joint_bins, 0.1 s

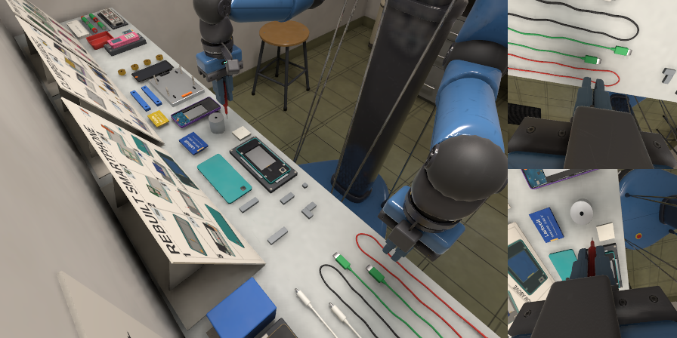R joints -6 -8 115 0 -107 100, 377 -184 140, 0 0 -100, -100 6 0, 13. L joints 21 -5 108 0 -103 -21, 380 332 118, 0 0 -100, 0 -100 0, 7. Torso joints 786. Base. Camera 693 349 605, -38 -50 -78, -78 63 -2

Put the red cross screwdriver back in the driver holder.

136 129 128 128 128 119 0 128 128 128 128 128 128 22 128 128 128 128
